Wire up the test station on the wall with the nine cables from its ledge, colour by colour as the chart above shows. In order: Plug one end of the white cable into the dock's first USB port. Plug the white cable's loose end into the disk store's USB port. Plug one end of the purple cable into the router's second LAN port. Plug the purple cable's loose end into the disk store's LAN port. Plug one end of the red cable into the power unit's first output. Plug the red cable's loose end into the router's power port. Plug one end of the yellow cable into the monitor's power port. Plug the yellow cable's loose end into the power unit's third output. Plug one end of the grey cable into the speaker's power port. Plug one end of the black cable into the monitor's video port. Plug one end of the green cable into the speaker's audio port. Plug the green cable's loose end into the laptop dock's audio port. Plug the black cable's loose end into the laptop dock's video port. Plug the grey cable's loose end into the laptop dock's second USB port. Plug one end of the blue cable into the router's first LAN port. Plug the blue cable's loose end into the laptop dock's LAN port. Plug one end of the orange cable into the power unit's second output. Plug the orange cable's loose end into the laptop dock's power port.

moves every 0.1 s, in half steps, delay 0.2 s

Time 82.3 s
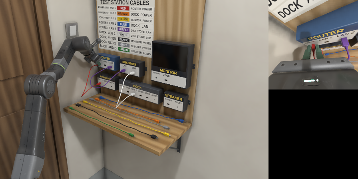C522 R445599603524567570574534442021e401589480

R500494494
R499486486501502498500
R499478470501504498500
R502474446501508498500
R509474423498512499500
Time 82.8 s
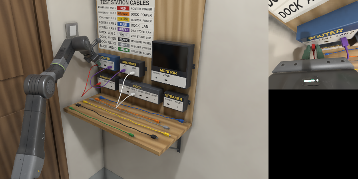C522 R444597602525567570573534441021e400588477

R519482402496520499500
R530492396493524499500
R535498393493526499500
R538500390493528499500
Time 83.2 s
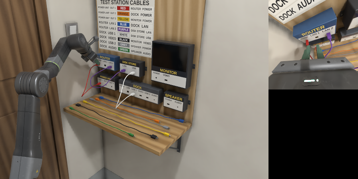C522 R447593584534568566566532433021e398580461

R537498387491528498500
R538498390490528499500
R538500390492528501500
R538500390493528499500
